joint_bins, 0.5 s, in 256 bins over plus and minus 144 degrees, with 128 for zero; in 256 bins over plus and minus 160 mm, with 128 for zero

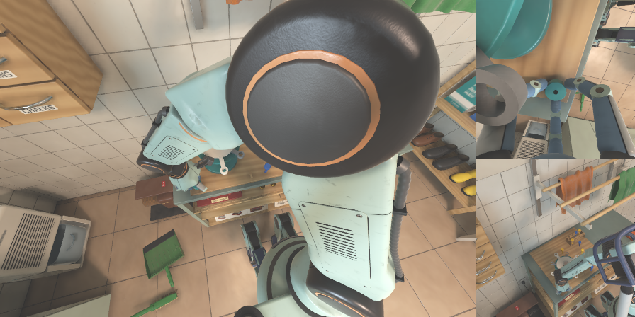R joints -47 19 114 -23 45 -97, 298 291 35, 6 -12 -99, -94 32 -9, 33, tips 0 -24 146, 21 13 146, -22 13 147. Torso joints 124. Base. Camera 54 194 596, 48 -12 -87, -25 -97 0

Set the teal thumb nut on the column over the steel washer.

126 119 122 132 143 124 26 128 138 123 116 121 121 140 121 121 128 128 128 128
